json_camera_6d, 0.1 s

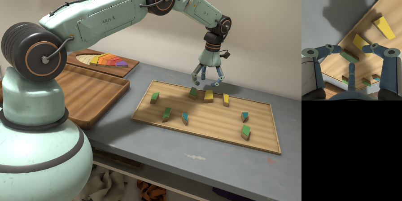R 226 -75 1208, -11 85 51, 0 51 -86, 56, tips 0 -36 138, 31 18 138, -31 18 138. Base. Camera 600, 10 -85 -51
{"arm": {"position": [0.226, -0.075, 1.208], "rotation": [0.994, 0.096, 0.055, -0.002, 0.515, -0.857], "gripper": 0.056, "thumb": [0.000, -0.036, 0.138], "index": [0.031, 0.018, 0.138], "middle": [-0.031, 0.018, 0.138]}, "base": [0.000, 0.000, 0.000]}

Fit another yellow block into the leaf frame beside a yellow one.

{"arm": {"position": [0.248, -0.056, 1.210], "rotation": [0.985, 0.156, -0.071, -0.140, 0.497, -0.856], "gripper": 0.057, "thumb": [0.000, -0.036, 0.138], "index": [0.031, 0.018, 0.138], "middle": [-0.032, 0.019, 0.138]}, "base": [0.000, 0.000, 0.000]}
